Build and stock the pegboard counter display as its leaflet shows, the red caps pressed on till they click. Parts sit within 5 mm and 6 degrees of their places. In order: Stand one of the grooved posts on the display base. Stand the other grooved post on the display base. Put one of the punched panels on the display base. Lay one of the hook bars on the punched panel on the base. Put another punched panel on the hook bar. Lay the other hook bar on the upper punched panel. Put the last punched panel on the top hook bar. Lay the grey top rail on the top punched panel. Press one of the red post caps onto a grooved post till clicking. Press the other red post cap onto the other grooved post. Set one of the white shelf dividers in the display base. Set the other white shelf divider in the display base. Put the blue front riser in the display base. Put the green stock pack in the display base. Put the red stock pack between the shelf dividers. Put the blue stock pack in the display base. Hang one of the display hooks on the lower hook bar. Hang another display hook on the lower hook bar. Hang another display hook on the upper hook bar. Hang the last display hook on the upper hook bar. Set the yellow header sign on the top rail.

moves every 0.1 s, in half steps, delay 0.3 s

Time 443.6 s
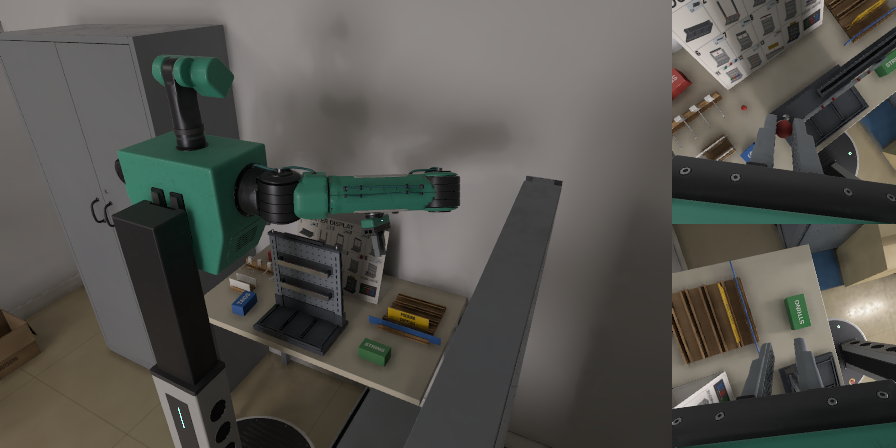C528 R529703564513591461444474421022e560619508 L432689607546588513527500404016e336701595

L496512497
L497510499
L497508499
L497506499
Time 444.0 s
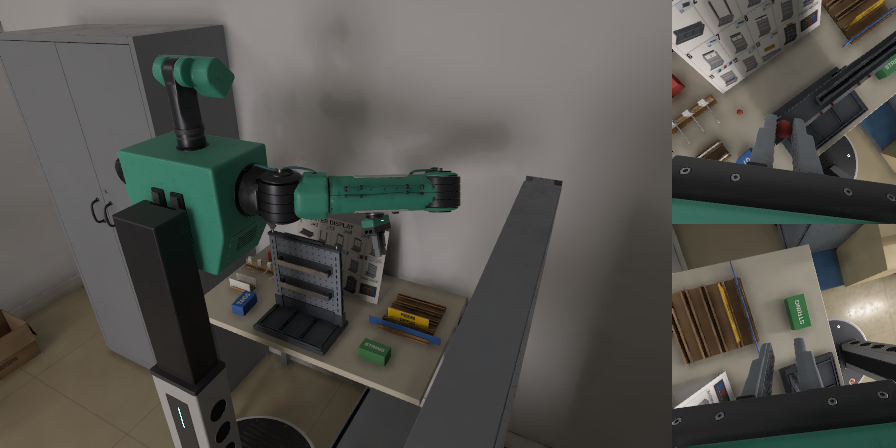C528 R530703564513591461444474421022e560619508 L435694607546588512527499404016e336702594

hold
hold
hold
hold
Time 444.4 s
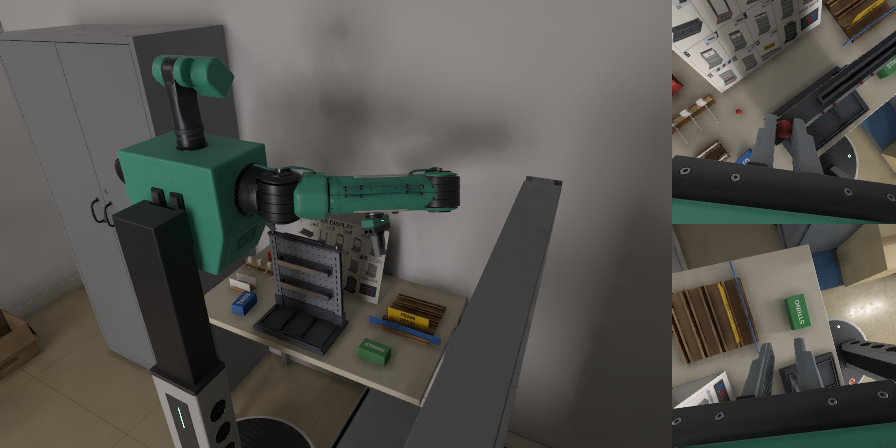C528 R529703564513591461444474421022e560619508 L435696607547588512527499404016e334702593

hold
L496496497
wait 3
L497504499
L497508499
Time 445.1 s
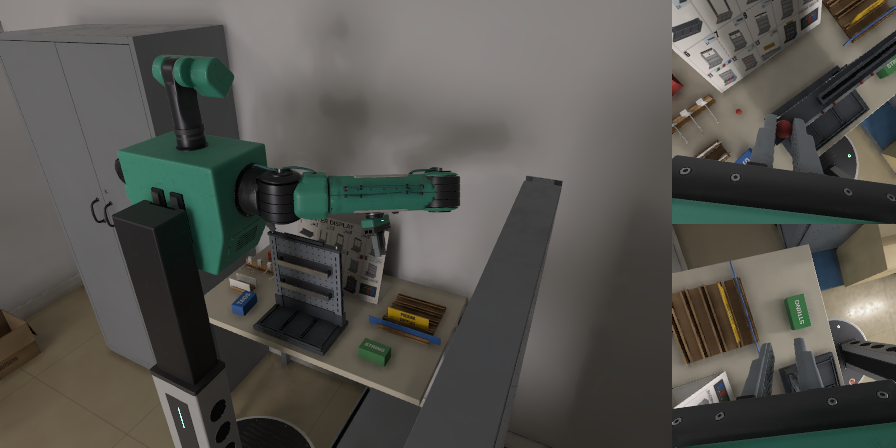C528 R529703564513591461444474421022e560619508 L435695606547588512527499404016e334702593

L497510499
L496512497
L496514497
L497518499
L497520499
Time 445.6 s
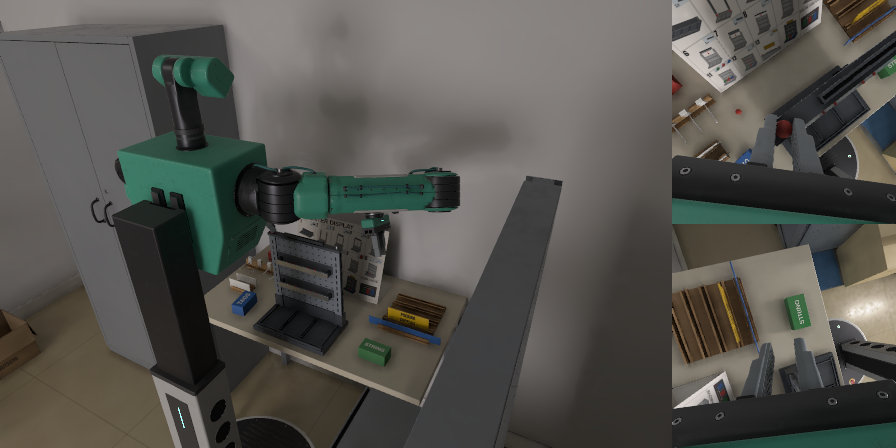C528 R529703564513591461444474421022e560619508 L435697607547587512527499404016e333702592

L498518501
L498512501
L497504499
L497500499
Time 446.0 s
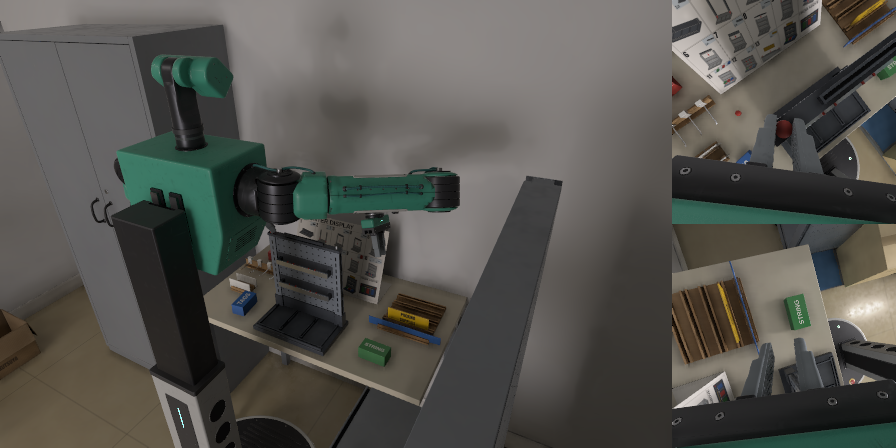C528 R529703564513591461444474421022e560619508 L435697606548587513527500404016e332702591

L497496499
hold
hold
L496496497500500500513
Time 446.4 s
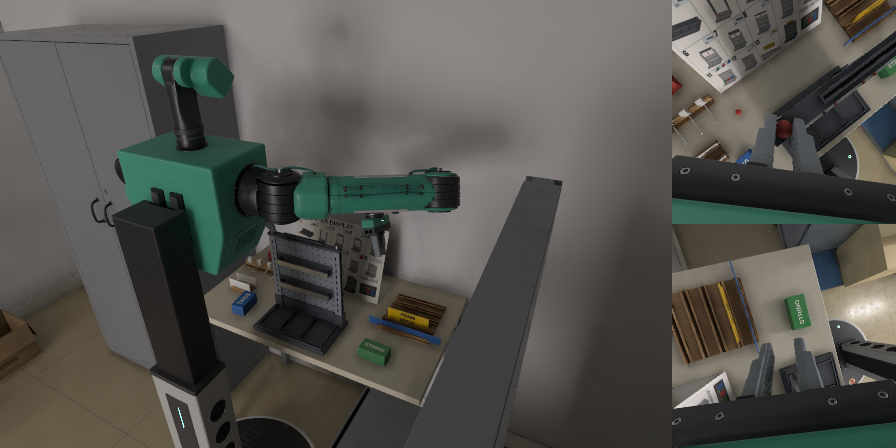C528 R529703564513591461444474421022e560619508 L435697607547588512527499404016e333702592

hold
hold
hold
hold
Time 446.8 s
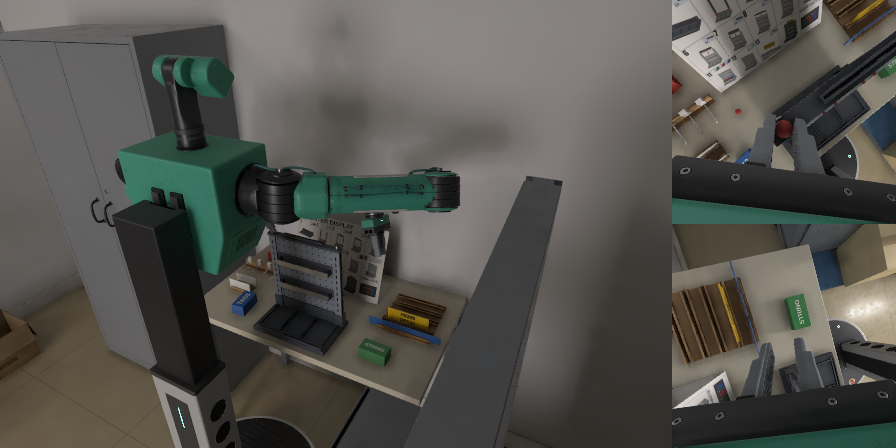C528 R529703564513591461444474421022e560619508 L435697606547588512527499404018e334702592

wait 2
L497486499
L497470499
L504454500499504498500
L514444502497510499500e534474561
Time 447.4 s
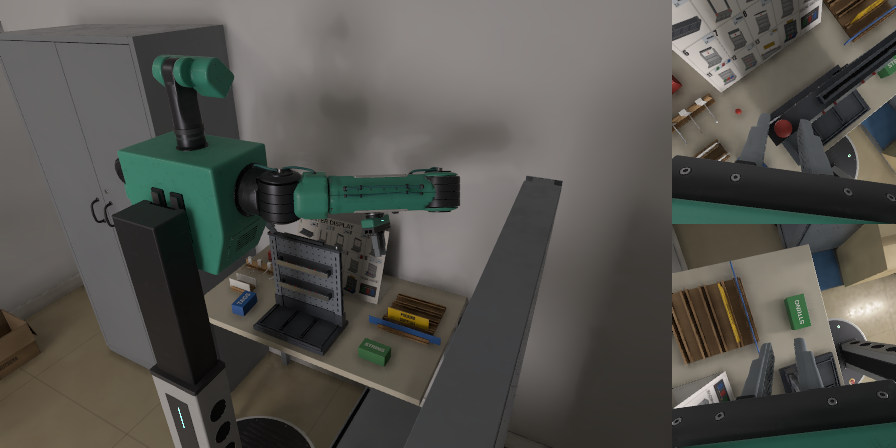C528 R529703564513591461444474421022e560619508 L435697606546588512527499404029e334702592

L528450509496518497500e527454589
L541466516494526496500e524454582
L547486520491530495500e527470551
L547500524493534495506
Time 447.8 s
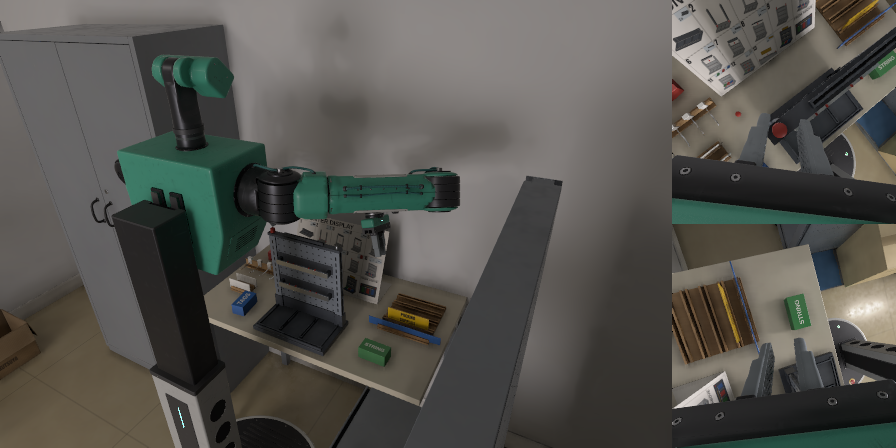C528 R529703564513591461444474421022e560619508 L436689606547587510525498403029e339699599

L536512529496536495500
L525522534498536496500
L513532536501536497500
L504540536504534498500
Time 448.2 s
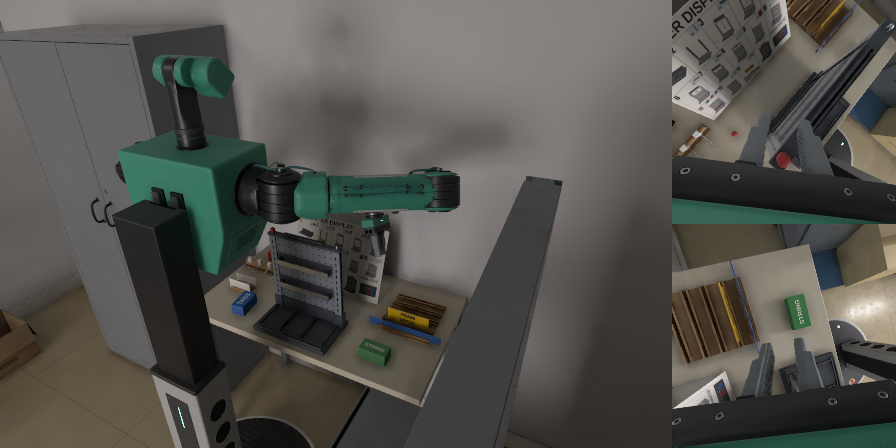C528 R529703565513591461444474421022e560619508 L447684611550586494501493400035e345692612

L497548535504534500500
L490554534507536501500
L482560531507536501500
L478566528508534503500
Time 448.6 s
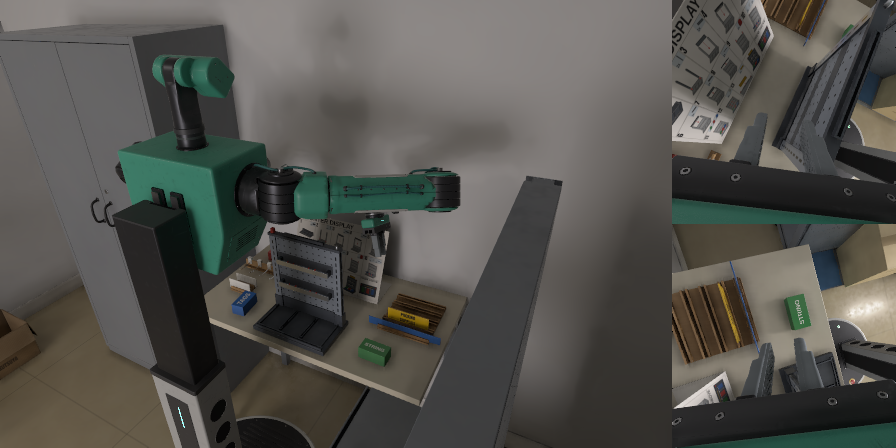C528 R529703564513591461444474421022e560619508 L451689618549585482477493403035e344689617

L475574526511534504500
L474576524511534504500
L471580523509534505500
L468584522511534504500e495500498
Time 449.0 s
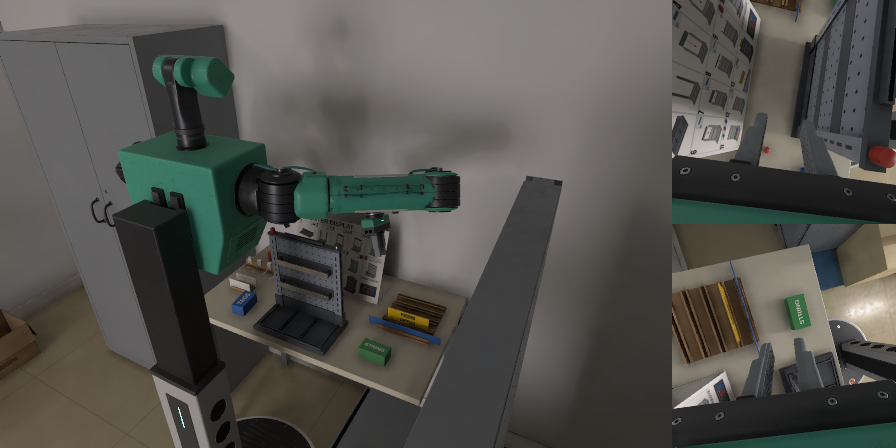C528 R529703564513591461444474421022e560619507 L448704626541587474449498414035e340686619

L465588519511534504500e497504495
L464592517510534506500
L466594516510534506500
L466596516510534506500
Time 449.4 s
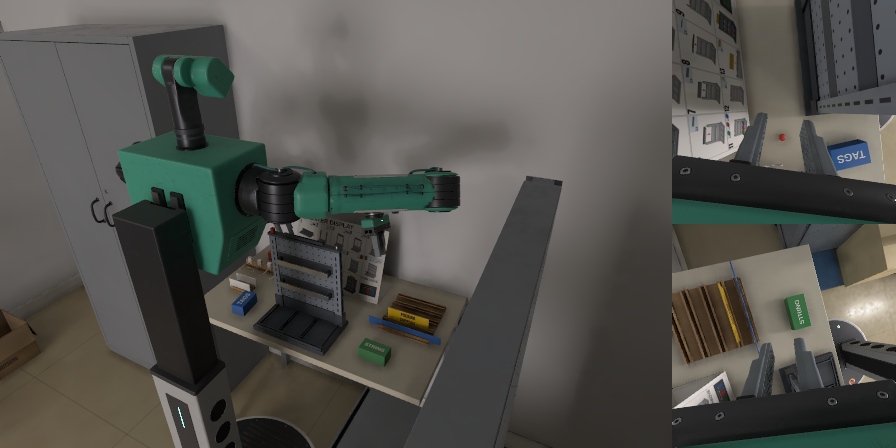C528 R529703564513591461444474421022e560619507 L443722632531591471429502430035e338685619

L465598515511532508500
L468598511511530508500
L472594507510526506500
L476586505506520504500
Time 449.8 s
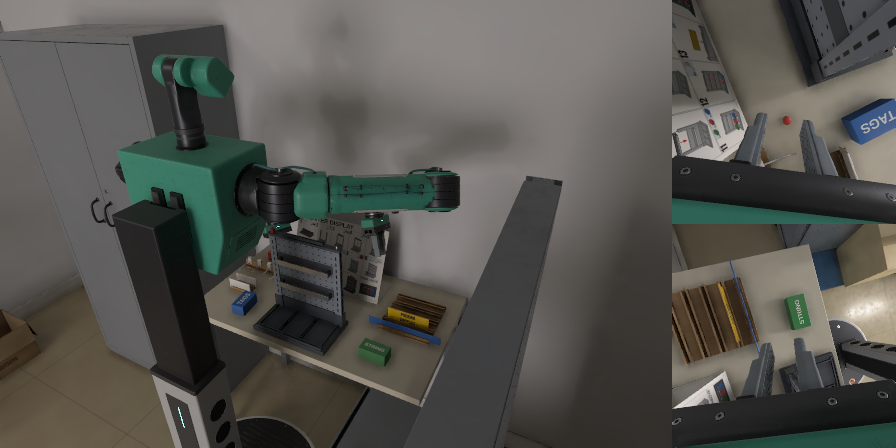C528 R529703564513591461444474421022e560619507 L436741635520593471415502448035e338686619

L485566501504514503500
L491546500504508503500
L497522499
hold
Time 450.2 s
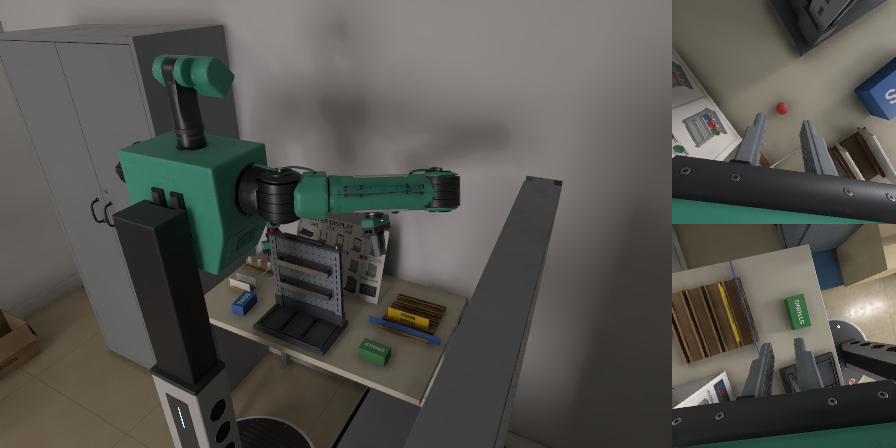C528 R529703564513591461444474421022e560619508 L430765638509596474405500469035e341688617

hold
L497498499
L497500499
L501510497499500498500
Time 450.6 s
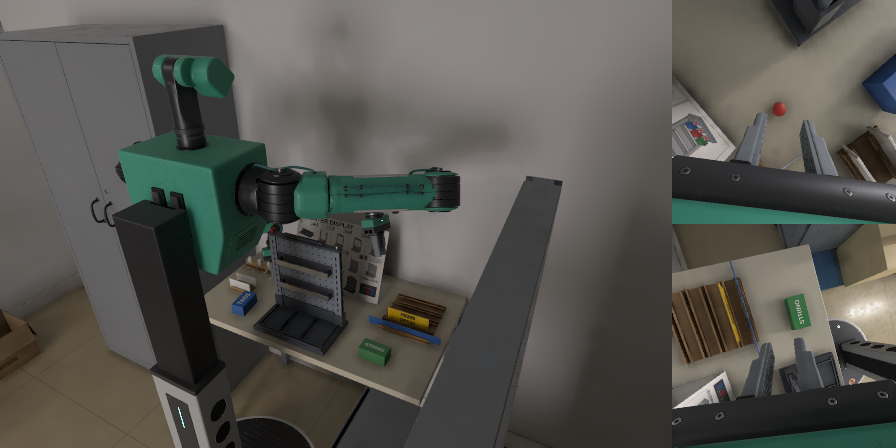C528 R529703564513591461444474421022e560619508 L429772638507597475404500473035e344689616

L505522496
L505532493499498498500
L505538493
L503536492501500497500
L502532495501500497491
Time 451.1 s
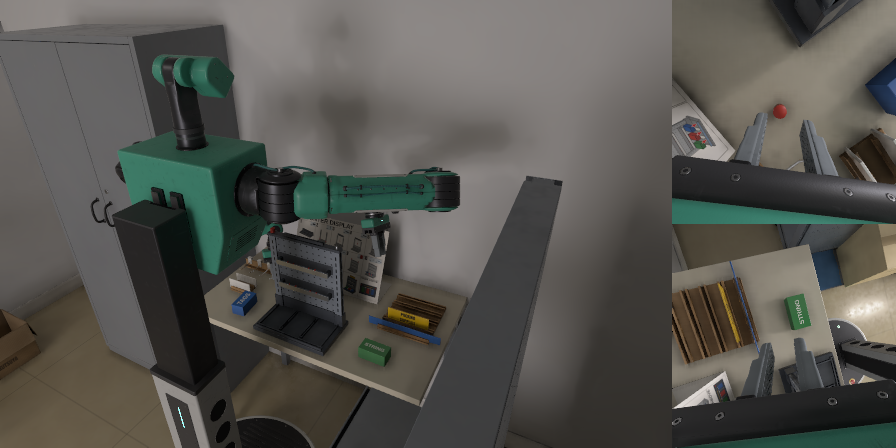C528 R529703564513591461444474421022e560619508 L430774637507596475404500473035e345690615

L500526496
L500520496
L498510496
L497502499
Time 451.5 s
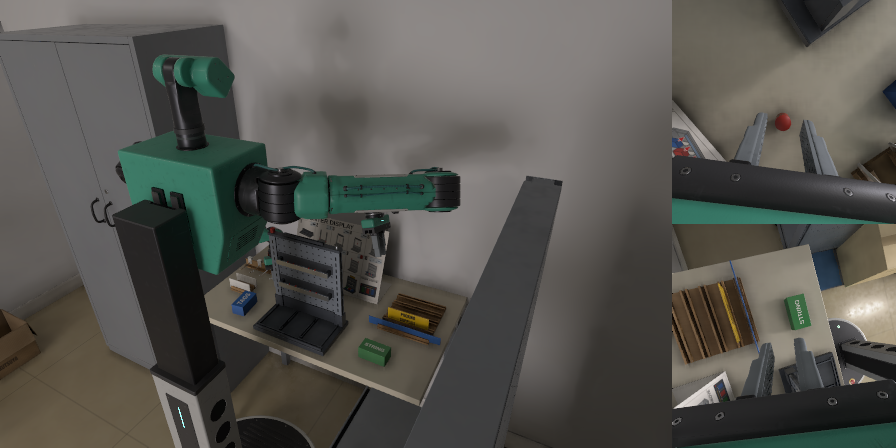C528 R529703564513591461444474421022e560619508 L431782636509596475404501472032e349692613

hold
L497498499500500500473
L499498498
hold
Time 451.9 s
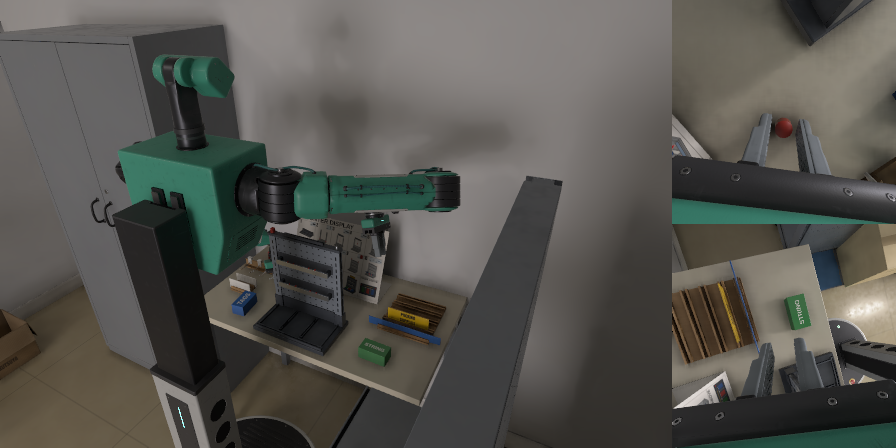C528 R529703564513591461444474421022e560619508 L431785636509596475404501472026e350693612

hold
L498494501
L498482501
L497472499
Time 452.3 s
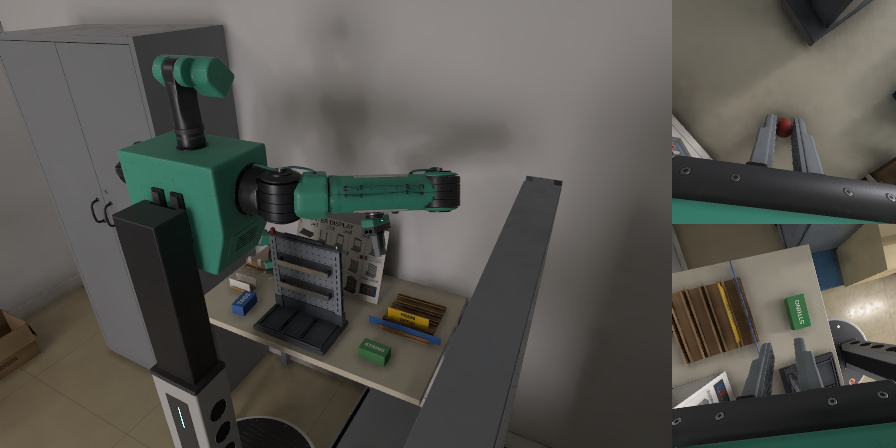C528 R529703564513591461444474421022e560619508 L431785635509596475404501472017e350693612

L497468499
L497474499
L499486498
hold
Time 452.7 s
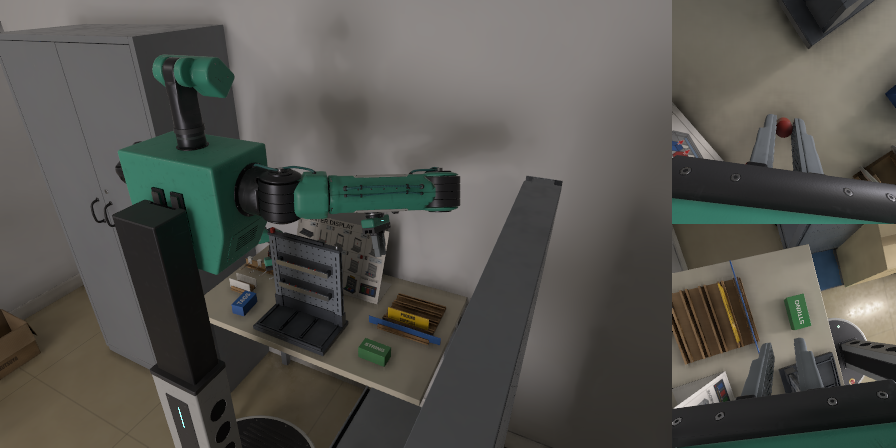C528 R529703564513591461444474421022e560619508 L431782636509596475404501472017e349692613

hold
L502482499
L508460498499498498500
L519436498498494496500
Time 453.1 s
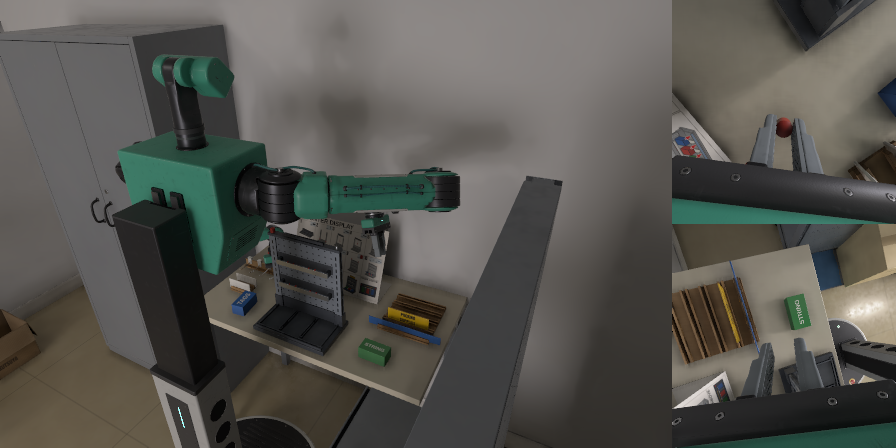C528 R529703564513591461444474421022e560619508 L431779636509596475404501472017e347691613

L529420495496494495500
L539406494495494494500
L546400494494492492500
L547400491494492492500
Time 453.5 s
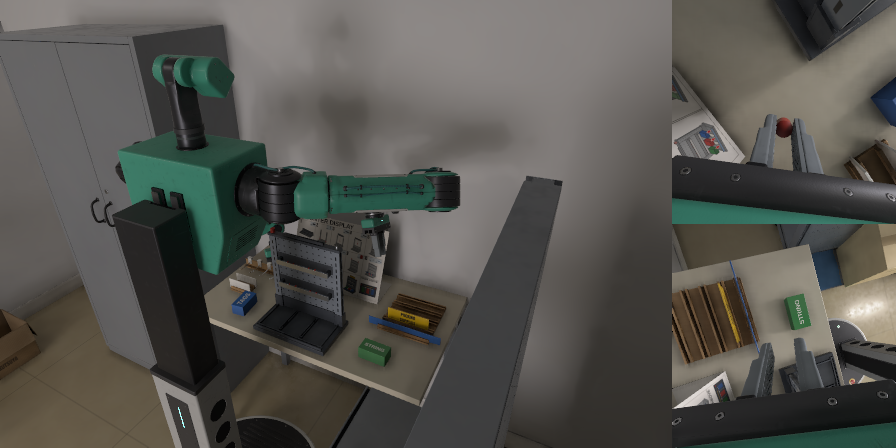C528 R529703564513591461444474421022e560619508 L434769635511596474405503469017e345690615

L547400491494492492500
L546400489494492492500
L546400489492492493500
L547400486493492495500
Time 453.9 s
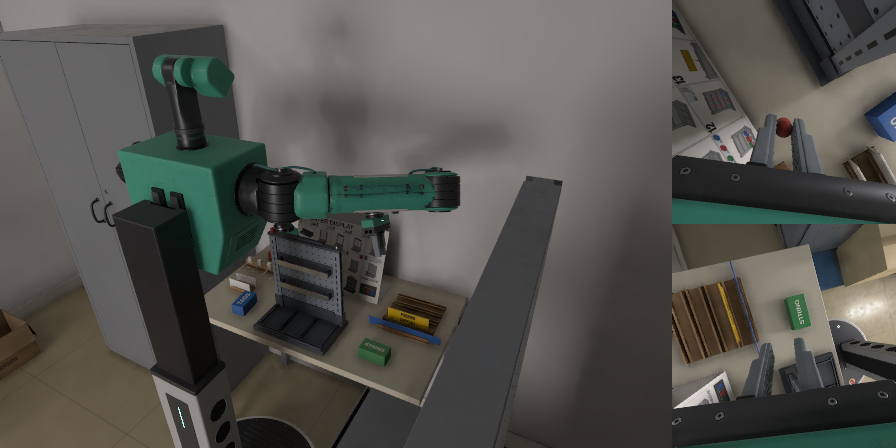C528 R529703564513591461444474421022e560619508 L444747634518594471407507464017e346687618

L544400486496492495500
L543402484496492495500
L542400482495490494500
L541400480496490495500
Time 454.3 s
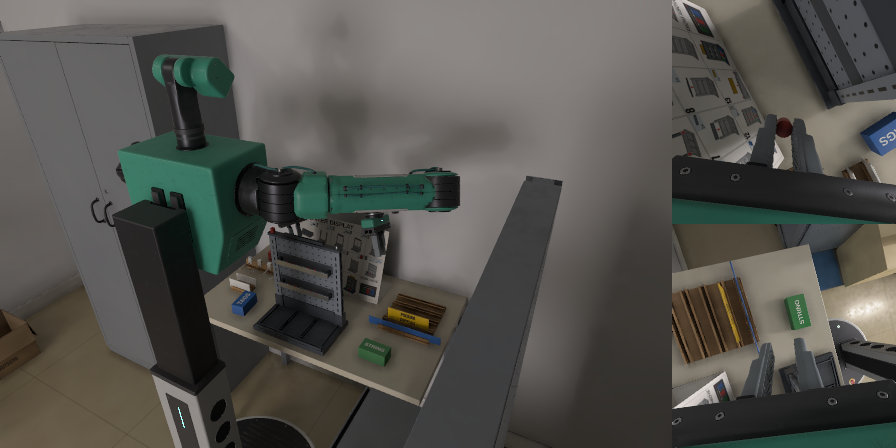C528 R529703564513591461444474421022e560619508 L455725632524592468410509458017e351684622

L542402476495490498500
L540402472495490498500
L540402468496488497500
L538404464498486501500
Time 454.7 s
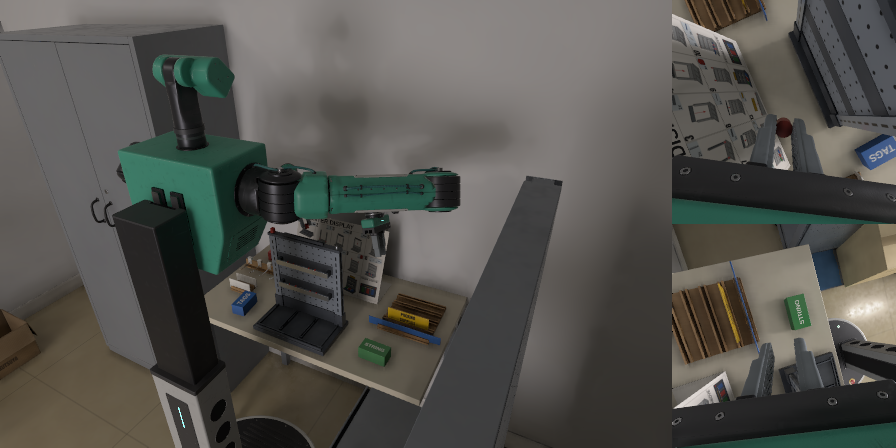C528 R529703564513591461444474421022e560619507 L463706628529590467413511452017e359681625

L537408458497486504500
L538420446497484504500e554456521
L536436436500482504500e550458516
L529466431502480508500e551480495
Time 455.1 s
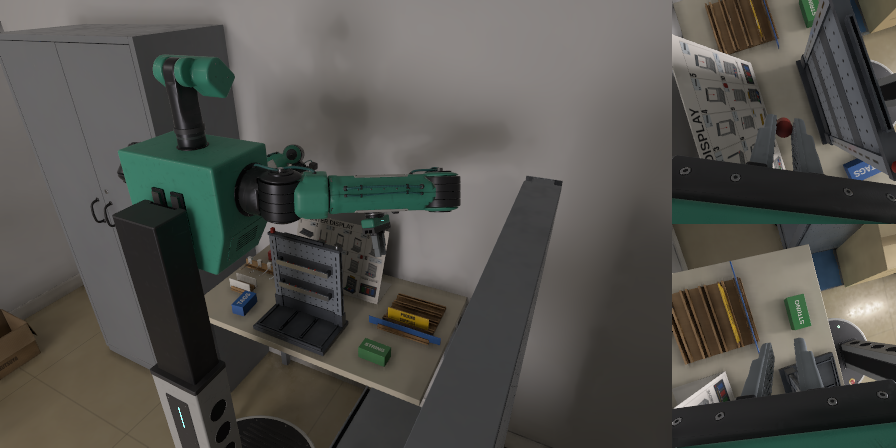C528 R529703564513591461444474421022e560619507 L474683620533589467419509442017e371675628

L524500424503478512500e543486493
L519534420504478513500e532492493
L515556420506478513500e531508481
L513568421506478513500
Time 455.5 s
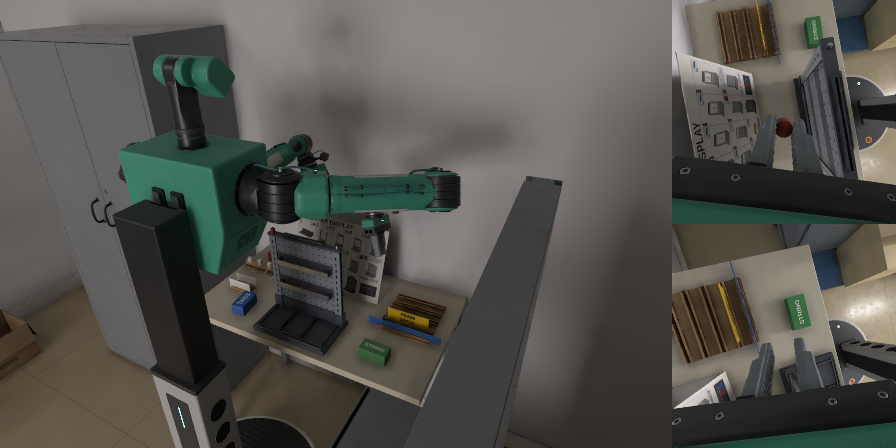C528 R530703564513591461444474421022e560618507 L481672608532590471426505433017e382668630

L513566421506478513500
L516548428507480510500
L520528435506482508500
L520504450503484505500
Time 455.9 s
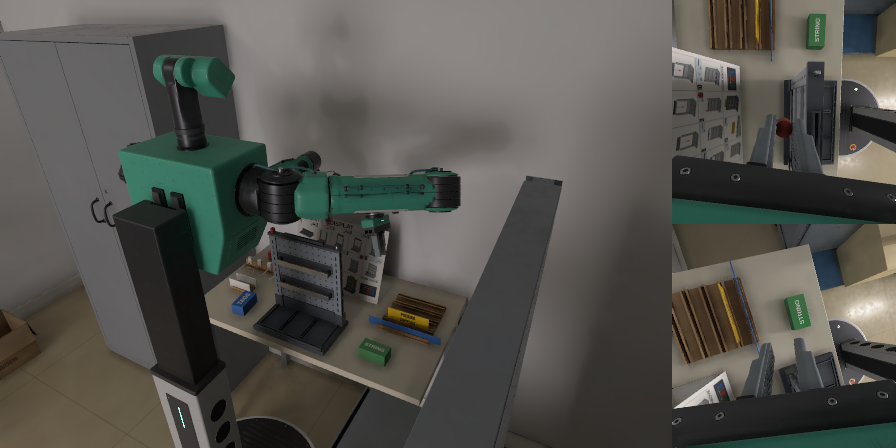C528 R529703564513591461444474421022e560619508 L486685589526595481440501420017e390670625

L516488468501490502500
L506488486500496500500
hold
hold
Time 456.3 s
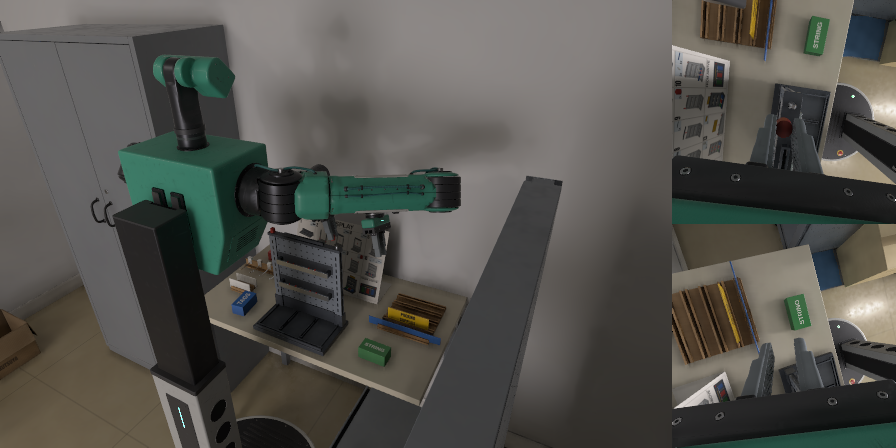C528 R530703564513591461444474421022e560619508 L491690576522597487451500413017e399673617

hold
L504506489499500498500
L508512480496500495500
L506516484
